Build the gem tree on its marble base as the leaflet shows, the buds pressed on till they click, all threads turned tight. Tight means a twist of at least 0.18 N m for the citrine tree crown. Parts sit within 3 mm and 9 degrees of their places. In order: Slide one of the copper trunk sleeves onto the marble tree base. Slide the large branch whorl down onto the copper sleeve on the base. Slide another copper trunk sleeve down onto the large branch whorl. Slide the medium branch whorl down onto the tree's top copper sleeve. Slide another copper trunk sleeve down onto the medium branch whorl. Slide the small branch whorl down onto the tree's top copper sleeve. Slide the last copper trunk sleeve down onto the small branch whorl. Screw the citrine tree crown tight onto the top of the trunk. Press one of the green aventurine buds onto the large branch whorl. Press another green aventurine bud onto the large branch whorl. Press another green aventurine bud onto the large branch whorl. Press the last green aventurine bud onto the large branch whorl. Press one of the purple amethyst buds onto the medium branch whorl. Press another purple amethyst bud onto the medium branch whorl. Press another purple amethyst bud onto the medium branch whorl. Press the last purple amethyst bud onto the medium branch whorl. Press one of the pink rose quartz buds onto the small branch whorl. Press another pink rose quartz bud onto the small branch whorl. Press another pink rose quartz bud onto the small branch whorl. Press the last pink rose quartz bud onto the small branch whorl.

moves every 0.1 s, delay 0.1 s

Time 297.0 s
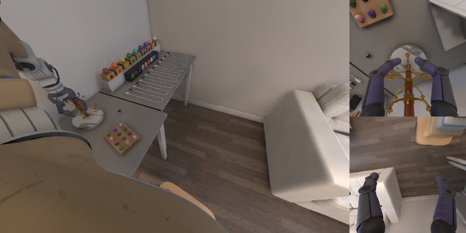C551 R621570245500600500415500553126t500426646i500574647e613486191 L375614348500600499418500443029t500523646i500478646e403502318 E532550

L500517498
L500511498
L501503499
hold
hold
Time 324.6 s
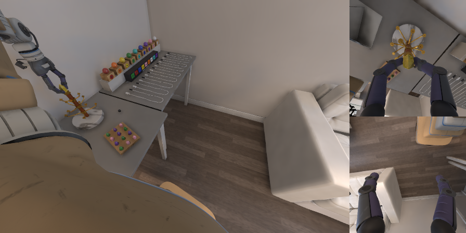C551 R621570245500600500415500553126t500426646i500574647e613486191 L364586364500600500488500599015t500517645i500486646e404500317 E532550

L500497498500539500500
L501497499500544500500
L501497499501544500500
L501497499501544500500
L501497499500535500500
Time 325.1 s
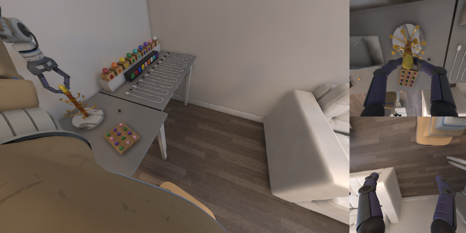C551 R621569245500600500415500553126t500426646i500574647e613486191 L364586364500600500557500582015t500517645i500486646e405501319 E532550

L501497499500518500500
hold
hold
Lt500477489i500533481
Lt500492497i500513495
Lt500501500i500499500
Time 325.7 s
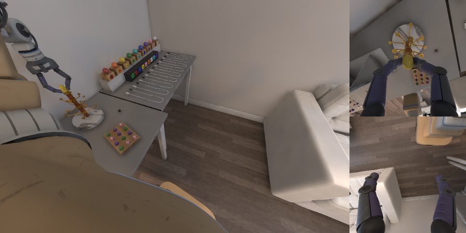C551 R621569245500600500415500553126t500426646i500574647e613486191 L364586364500600500575500567016t500517645i500485646e405502319 E532550

Lt500503500i500498500
Lt500505500i500496500
Lt500512500i500489499
Lt500508501i500488499
Lt500504501i500492500
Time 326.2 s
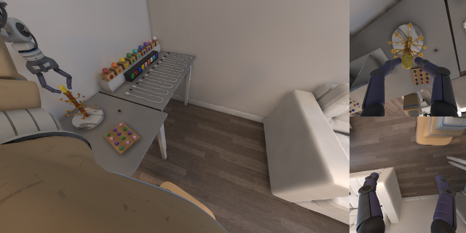C551 R621570245500600500415500553126t500426646i500574647e613486191 L364586364500600500575500566037t500528645i500474646e404502319 E532550

Li500498500
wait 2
Li500501500
hold
L501498498500499500500
L501498498500492500500
L500498499500485500500
